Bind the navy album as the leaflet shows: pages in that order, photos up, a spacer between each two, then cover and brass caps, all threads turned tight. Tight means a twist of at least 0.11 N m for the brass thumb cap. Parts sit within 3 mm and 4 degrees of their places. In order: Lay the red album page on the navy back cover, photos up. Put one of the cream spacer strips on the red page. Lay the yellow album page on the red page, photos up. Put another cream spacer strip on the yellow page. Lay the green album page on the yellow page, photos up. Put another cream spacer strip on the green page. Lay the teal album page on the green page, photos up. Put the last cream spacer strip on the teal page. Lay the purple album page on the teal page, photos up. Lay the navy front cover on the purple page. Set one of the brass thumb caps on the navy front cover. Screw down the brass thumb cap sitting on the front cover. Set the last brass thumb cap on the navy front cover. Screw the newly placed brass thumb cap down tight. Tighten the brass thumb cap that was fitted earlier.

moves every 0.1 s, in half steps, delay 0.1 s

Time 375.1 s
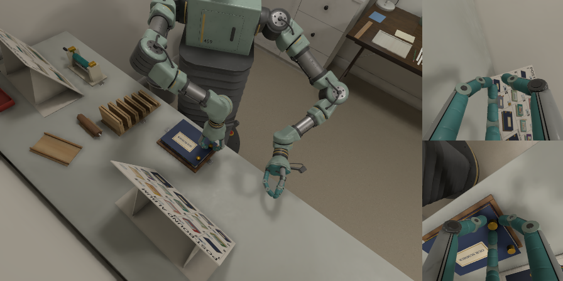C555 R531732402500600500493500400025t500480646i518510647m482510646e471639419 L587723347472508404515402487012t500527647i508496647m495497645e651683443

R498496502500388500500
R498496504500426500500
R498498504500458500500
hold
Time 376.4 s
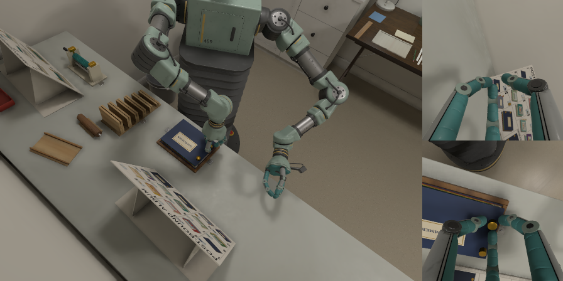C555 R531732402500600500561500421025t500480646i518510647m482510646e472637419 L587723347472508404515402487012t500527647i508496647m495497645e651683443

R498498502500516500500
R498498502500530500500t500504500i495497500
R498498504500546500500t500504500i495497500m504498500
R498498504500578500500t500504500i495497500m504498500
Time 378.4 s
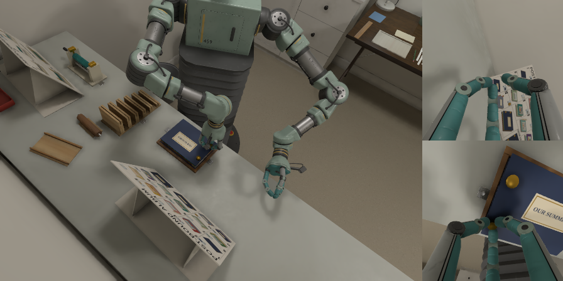C555 R530732402500600500441500581013t500486646i512506646m487509646e466651419 L587723347472508404515402487012t500527647i508496647m495497645e651683443

R502496502500656500500
R502496502500656500500
R502496502500658500500e496548506
R500496502500658500500
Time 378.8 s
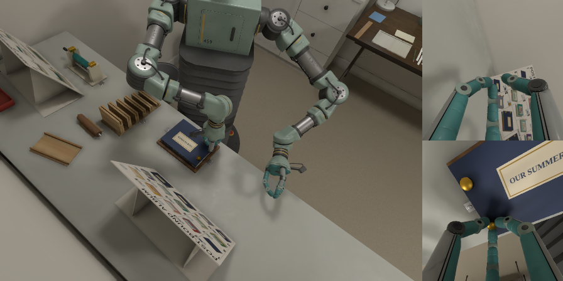C555 R531732402500600500519500598013t500485646i511507646m487508646e464656420 L587723347472508404515402487012t500527647i508496647m495497645e651683443

R500496502500654500500
R500496500500636500500
R500496500500612500500
R500496500500594500500
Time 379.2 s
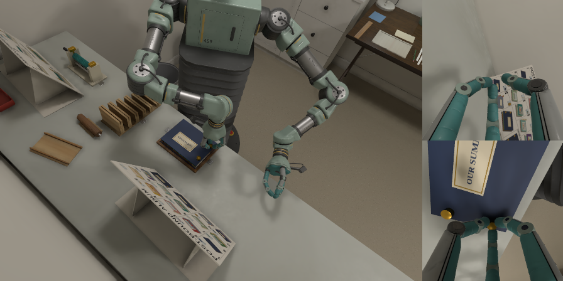C555 R531732402500600500583500556013t500485646i511507646m487508646e463663421 L587722347472508404515402487012t500527647i508496647m495497645e651683443

R498496500500584500500
R498496500500580500500
R498496500500580500500
R498496500500578500500
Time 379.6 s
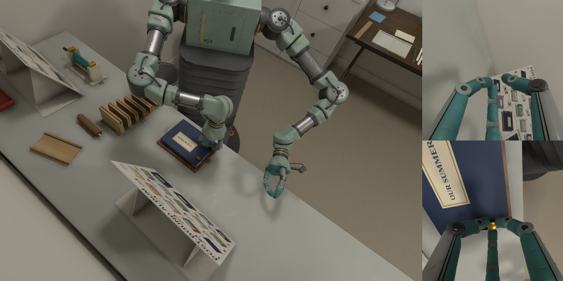C555 R531732402500600501599500513013t500485646i511507646m487508646e463667422 L587723347472508404515402487012t500527647i508496647m495497645e651683443

R498496502498578500500
R498496502498578500500
R498496502500576500500
R498496502500558500500
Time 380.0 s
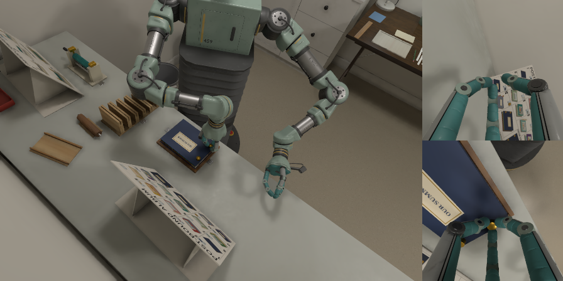C555 R531732402500600500596500472013t500485646i511507646m486507646e463671422 L587723347472508404515402487012t500527647i508496647m495497645e651683443

R498496502500538500500
R498496502
hold
hold
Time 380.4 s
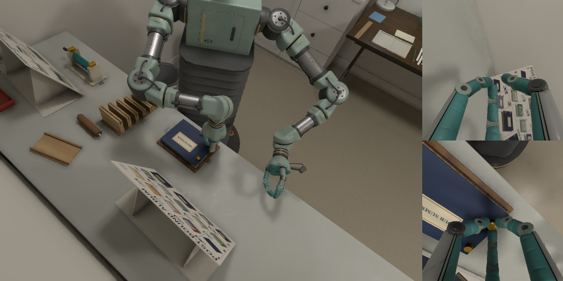C555 R531732402500600500588500453013t500485646i511507646m486507646e463673423 L587723347472508404515402487012t500527647i508496647m495497645e651683443

hold
R498498502500492500500t500507497i491497495m510492494
R498496502500482500500t500502499i497499498m503497498
R498496502500470500500t500499500i501500500m499500500
R498496502500454500500t500498500i502501500m498501500
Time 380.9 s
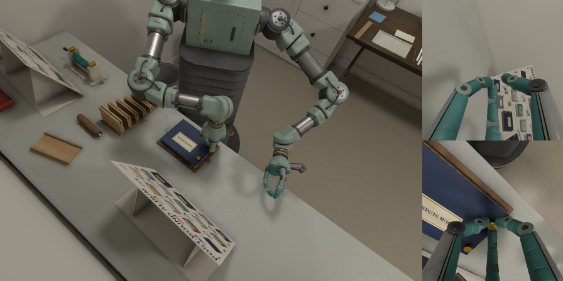C555 R531732402500600500589500455013t500485646i511507646m486507646e463673423 L587723347472508404515402487012t500527647i508496647m495497645e651683443

R498496502500422500500t500497500i502502500m497502500
R498496502500388500500t500497500i502502500
R498498502500362498500t500498500i502501500m499501500
R500498504500350498500t500498500i504501500m499501500
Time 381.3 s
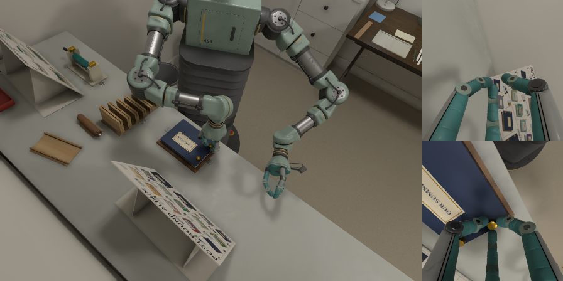C555 R531732402500600500599500488020t500482646i514509646m483509646e463669422 L587723347472508404515402487012t500527647i508496647m495497645e651683443

R498498504500346498500
R498496502498344500500i503501500
R498496502498342500500
R500498502500342500500
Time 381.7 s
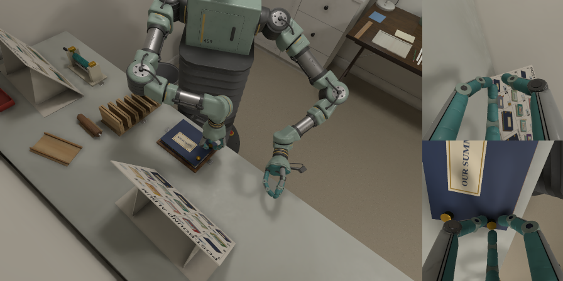C555 R531732402500600500578500563024t500480646i517510646m482510646e463663421 L587723347472508404515402487012t500527647i508496647m495497645e651683443

R498498502500342500500t500499500
R498498502500342500500
R498496502500342498500
R498496504500342498500
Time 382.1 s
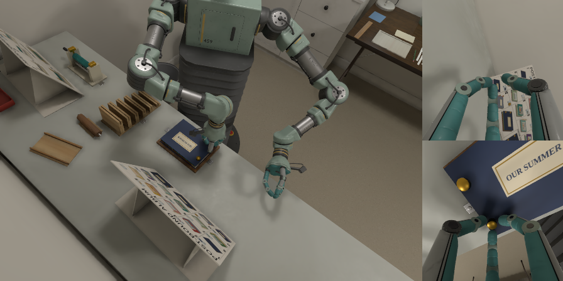C555 R531732402500600500506500600025t500479646i518510646m482510646e465656420 L587723347472508404515402487012t500527647i508496647m495497645e651683443

R498496504500342498500
R498498504500344500500
R498498502498344500500
R498498502498344500500
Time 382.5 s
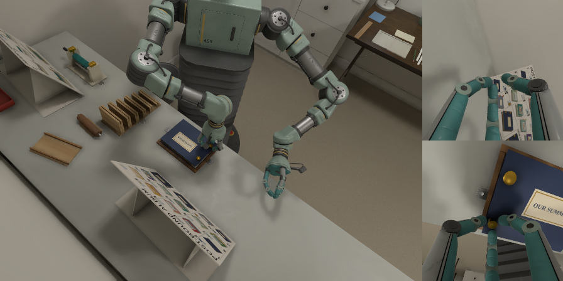C555 R531732402500600500430500571025t500479646i518510646m482510646e466650419 L587723347472508404515402487012t500527647i508496647m495497645e651683443

R498496502498342498500
R500496502500342500500
R498496502500342500500
R500498502500342500500
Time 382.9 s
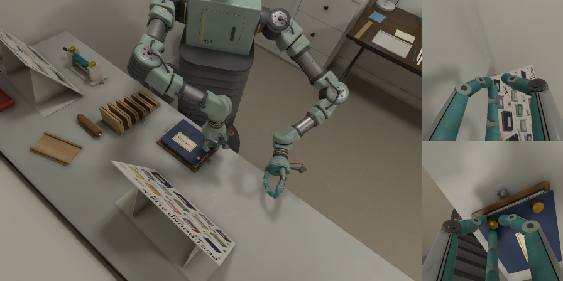C555 R531732402500600500400500496025t500479646i518510646m482510646e468645419 L587723347472508404515402487012t500527647i508496647m495497645e651683443

R498498502500342500500
R498498502500342500500
R498498502500342500500
R498496502500346498500
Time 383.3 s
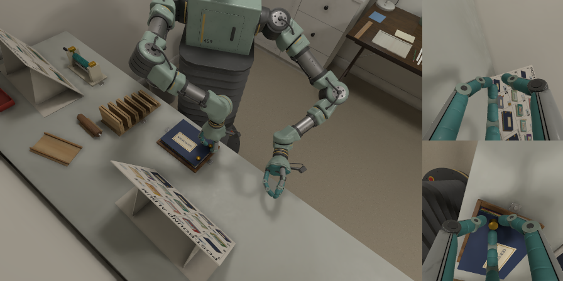C555 R531732402500600500436500423025t500479646i518510646m482510646e470641419 L587723347472508404515402487012t500527647i508496647m495497645e651683443

R498496502500368498500
R498498502500398498500
R498498504500436500500
hold
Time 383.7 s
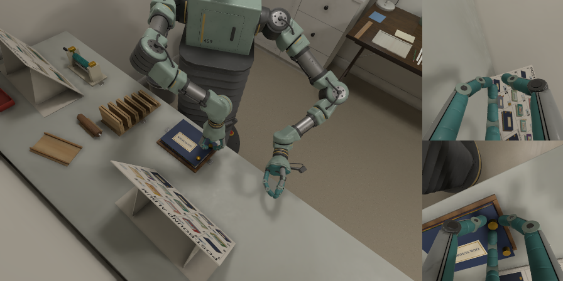C555 R531732402500600500504500400025t500479646i518510646m482510646e471639419 L587723347472508404515402487012t500527647i508496647m495497645e651683443

hold
hold
hold
hold
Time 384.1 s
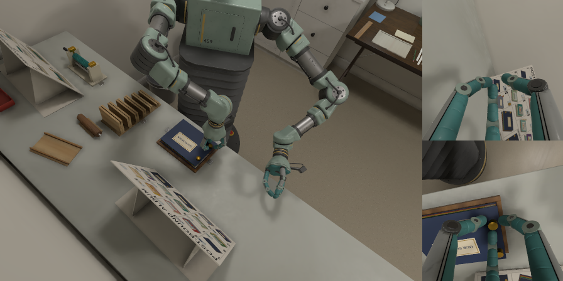C555 R531732402500600501518501402025t500479646i518510646m482510646e472638419 L587723347472508404515402487012t500527647i508496647m495497645e651683443

R498498502500508500500t500504500i496498500m504498500
R498498502500516500500
R498498502500530500500i496498500
R498496500500542500500t500504500i496498500m504498500
R498496502498556500500t500504500i496498500m500501500
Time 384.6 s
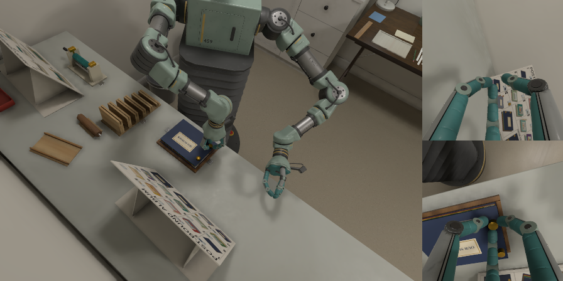C555 R531732402500600501514501401019t500483646i515509646m485509647e472638419 L587723347472508404515402487012t500527647i508496647m495497645e651683443

R498496502498566500500i499500500m499500500
R498498502500574500500t500501500i497499499m503498499
R498498502500576500500t500504498i492496496m508495497
R498498502500578500500t500504497i490495495m509494496
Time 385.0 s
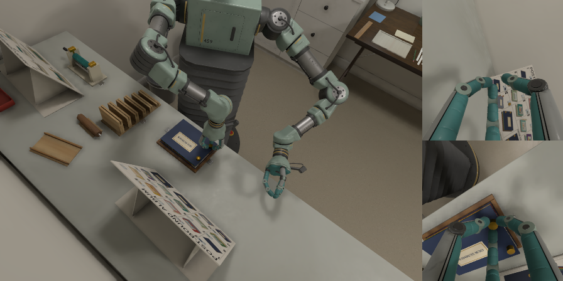C555 R531732402500600500480500402016t500485647i514508647m485509647e471639419 L587723347472508404515402487012t500527647i508496647m495497645e651683443

R498498502500578500500i492497496m507496497
R500498504500578500500t500505497i491497495m507496496
R500498504500578500500t500506498i489496495m508495496e492520500
R500496504500578500500t500507497
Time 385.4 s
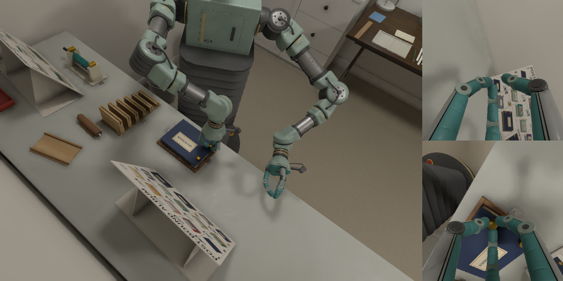C555 R531732402500600500442500418013t500485646i513506646m487508646e470641419 L587723347472508404515402487012t500527647i508496647m495497645e651683443

R498496502500580500500m509494495
R498496502500580500500i488496494
R498498502500580500500
R498498502500578500500
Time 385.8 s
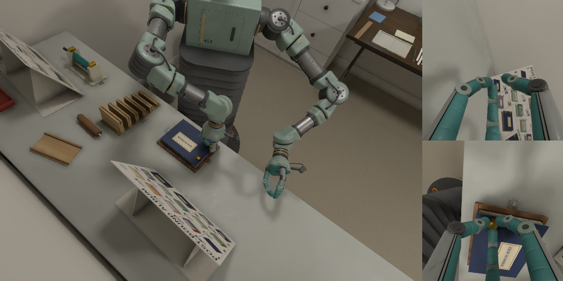C555 R531732402500600501414500449013t500486646i513506646m488508646e469643419 L587723347472508404515402487012t500527647i508496647m495497645e651683443

R498496502500578500500t500507497i488495494m510493495
R498496502498578500500
R498496502498578500500m510493494
R498498504500580500500t500508496
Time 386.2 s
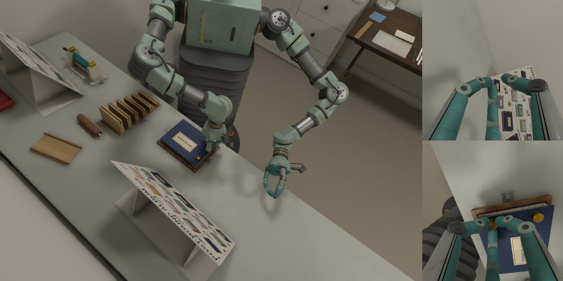C555 R531732402500600501401500483013t500486646i513506646m487507646e468645419 L587723347472508404515402487012t500527647i508496647m495497645e651683443

R500498504500580500500
R500496504500580500500
R500496504500578500500
R498496502500578500500
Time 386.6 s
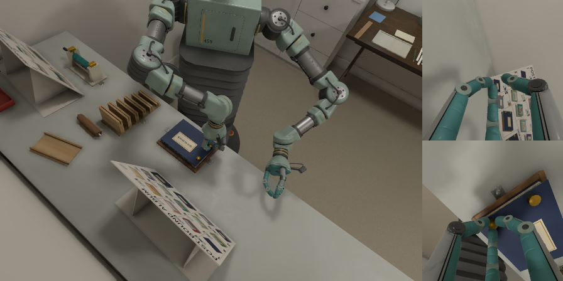C555 R531732402500600500405500530013t500486646i513506646m488507646e467647419 L587723347472508404515402487012t500527647i508496647m495497645e651683443

R498496502500578500500i487495493m510493494
R498496502500578500500
R498496502500580500500i486495493
R498496502500580500500t500509496m511492494
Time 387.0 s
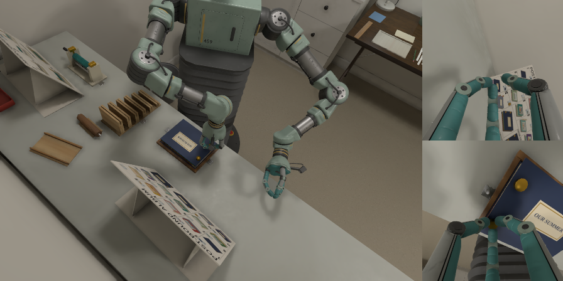C555 R531732402500600501425500566013t500486646i513506646m488507646e466650419 L587723347472508404515402487012t500527647i508496647m495497645e651683443

R498496504500580500500
R498498504500578500500i485495492m511491493
R498496504500576500500
R498496502500564500500
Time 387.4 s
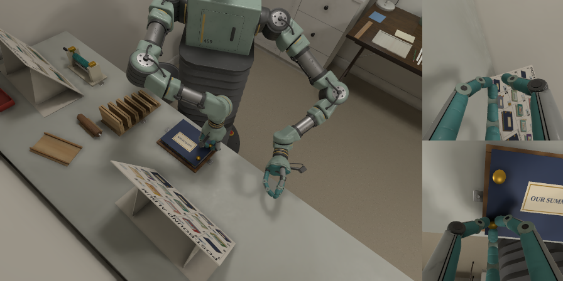C555 R531732402500600501458500591013t500486646i513505646m488508646e465652419 L587723347472508404515402487012t500527647i508496647m495497645e651683443

R500496502500548500500
R500496502500536500500t501510495i484498492m509489493
R500496502500530500500
R500496502500528500500
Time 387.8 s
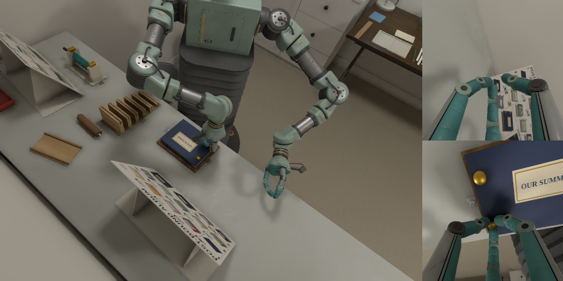C555 R531732402501600501487499599013t500486646i514504646m489509646e465654420 L587723347472508404515402487012t500527647i508496647m495497645e651683443

R498496504500526500500t501509496i483500493m510487493
R498496504500526500500
R498498502500496500500
hold
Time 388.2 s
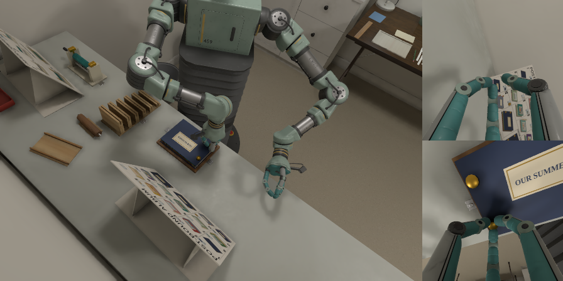C555 R531732402501600501501499600012t500487646i514504646m488508646e465655420 L587723347472508404515402487012t500527647i508496647m495497645e651683443

Rt501508496i483501493m510487492
hold
hold
R500496504500492500500t501506497i487500495m509491494
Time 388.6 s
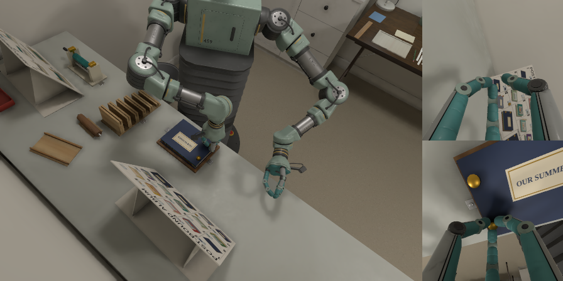C555 R531732402500600501496499600012t500487646i513505646m486507646e465655420 L587722347472508404515402487012t500527647i508496647m495497645e651683443

R500496504500484500500t500502499i496500498m503497498
R500496504500472500500t500499500i501500500m500501500
R500494504498464500500t500498500i502501500m499502500
R500496504498466500500t500497500i502502500m497502500
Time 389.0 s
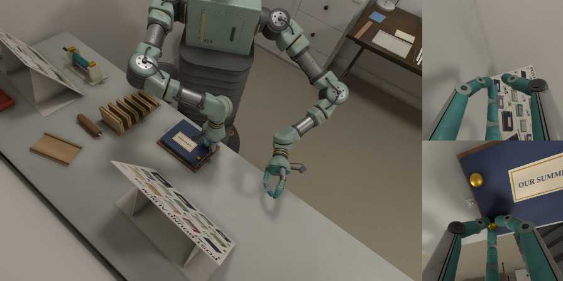C555 R531732402500600501490499599014t500486646i514505646m486507647e465654420 L587723347472508404515402487012t500527647i508496647m495497645e651683443

Rt500496500i503502500m497502500
R498498502500488498500
Ri502502500
Rt500499500i501502500m499501500
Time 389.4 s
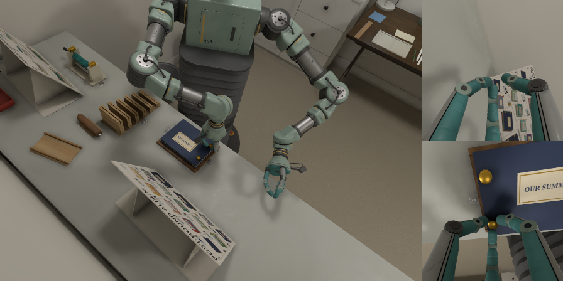C555 R531732402500600500475500597022t500482646i517507646m483509647e465653419 L587722347472508404515402487012t500527647i508496647m495497645e651683443

Rt500499500i500502500
Rt500499501i500502500
Rt500499501
Rt500503500i496499500m504498500
Rt500505500m505498500
